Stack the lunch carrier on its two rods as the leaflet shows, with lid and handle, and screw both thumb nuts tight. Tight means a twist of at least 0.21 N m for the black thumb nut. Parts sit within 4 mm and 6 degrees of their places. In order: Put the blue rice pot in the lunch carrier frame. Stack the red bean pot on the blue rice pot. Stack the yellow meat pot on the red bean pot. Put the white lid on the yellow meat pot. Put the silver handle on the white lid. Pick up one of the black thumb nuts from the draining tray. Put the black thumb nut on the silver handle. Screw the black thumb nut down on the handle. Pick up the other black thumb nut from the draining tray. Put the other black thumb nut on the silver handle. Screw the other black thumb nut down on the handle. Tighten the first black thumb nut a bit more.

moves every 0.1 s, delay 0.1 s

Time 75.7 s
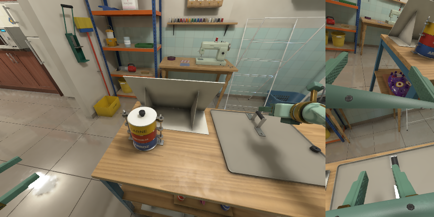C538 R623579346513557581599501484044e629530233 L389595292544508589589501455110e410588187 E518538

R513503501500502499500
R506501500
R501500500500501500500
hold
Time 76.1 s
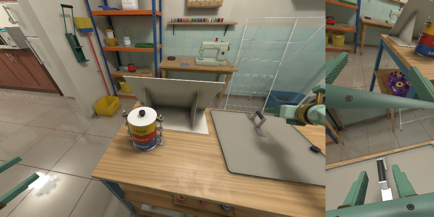C538 R628581346516557580598500481044e629531233 L389595292544508589589501455110e410588187 E518538

hold
hold
R500509504e498502506
R501519509e496506513
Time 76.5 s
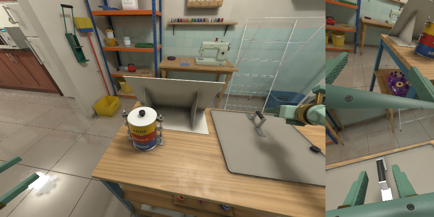C538 R628581346516557580598500480044e629531233 L389595292544508589589501455110e410588187 E518538

R503525513
R503525516
R503521516
R503517516
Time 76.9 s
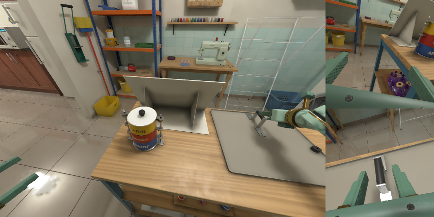C538 R629592352516558580598500480044e626536242 L389594292544508589589501455110e410588187 E518538

R503513516
R502510514
R501505508
hold
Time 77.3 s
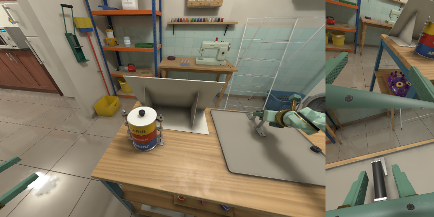C538 R631597358516557580598500480044e623539248 L389595292544508589589501455110e410588187 E518538

hold
hold
R500500500500500500460
R500499500500500500460
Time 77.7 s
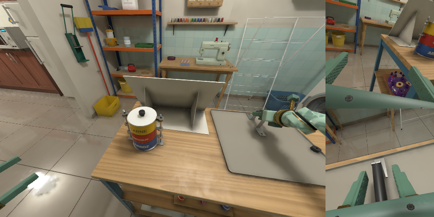C538 R631597359516557580598500480044e623539248 L389595292544508589589501455110e410588187 E518538

R500499500500500500461
hold
hold
hold
R496489498500499500500
